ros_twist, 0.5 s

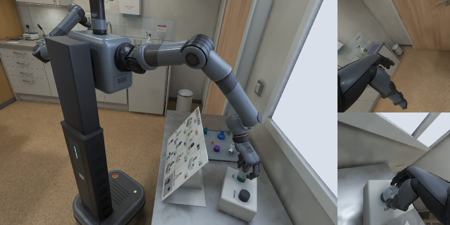R 172 -770 942, -1 -2 -100, -45 -89 2, 40, tips 16 17 123, 26 72 124, 6 74 124, -14 43 56. L 343 494 1264, 0 0 -100, -100 0 0, 96, tips 17 13 122, 29 -106 123, 6 -107 125, -18 -107 121. Base. Camera -500 -783 1526, 72 47 -50, 59 -81 8

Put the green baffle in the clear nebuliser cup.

right_twist: {linear: {x: 0.018, y: 0.009, z: 0.058}, angular: {x: 0.00, y: 0.00, z: 0.05}}
right_gripper: {position: 0.037}
right_thumb: {thumb_x: 0.002, thumb_y: 0.015, thumb_z: 0.000}
right_index: {index_x: -0.001, index_y: -0.008, index_z: 0.000}
right_middle: {middle_x: 0.000, middle_y: -0.008, middle_z: 0.000}
right_ring: {ring_x: 0.000, ring_y: -0.006, ring_z: 0.022}
left_twist: {linear: {x: 0.000, y: 0.000, z: 0.000}, angular: {x: 0.00, y: 0.00, z: 0.00}}
left_gripper: {position: 0.096}
left_thumb: {thumb_x: 0.000, thumb_y: 0.000, thumb_z: 0.000}
left_index: {index_x: 0.000, index_y: 0.000, index_z: 0.000}
left_middle: {middle_x: 0.000, middle_y: 0.000, middle_z: 0.000}
left_ring: {ring_x: 0.000, ring_y: 0.000, ring_z: 0.000}
cmd_vel: {linear: {x: 0.000, y: 0.000}, angular: {z: 0.000}}
